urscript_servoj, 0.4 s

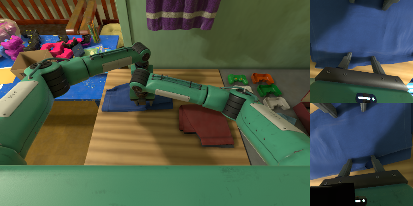R joints 57 10 -79 90 49 -91 75, 545 58 799, 14 0 -99, 0 -100 0, 60. L joints 71 16 -89 66 75 -79 -128, 682 66 799, -1 0 -100, -1 100 0, 61. Torso joints 651. Base. Head 0 56. Camera 128 1 1429, 56 0 -83, 0 -100 0
servoj([0.9920, 0.1676, -1.3859, 1.5638, 0.8581, -1.5941, 1.3142]) # right
rq_move(115) # right
servoj([1.2461, 0.2707, -1.5579, 1.1516, 1.3138, -1.3833, -2.2323]) # left
rq_move(114) # left
set_torso([0.651])
set_base([0.000, 0.000, 0.0000])
set_head([0.0013, 0.9778])

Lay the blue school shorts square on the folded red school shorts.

servoj([0.9891, 0.1666, -1.3879, 1.5604, 0.8546, -1.5902, 1.3137]) # right
servoj([1.2417, 0.2725, -1.5602, 1.1540, 1.3052, -1.3733, -2.2289]) # left
rq_move(120) # left
